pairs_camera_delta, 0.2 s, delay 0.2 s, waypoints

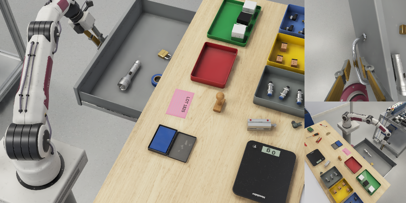R -235 -269 2097, 48 53 70, 82 1 -57, 28. Camera 1534, -5 -61 -79

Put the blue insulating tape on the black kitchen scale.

position x=-11 y=-18 z=-23 rotation rx=-0.5 ry=+0.5 rz=-0.5
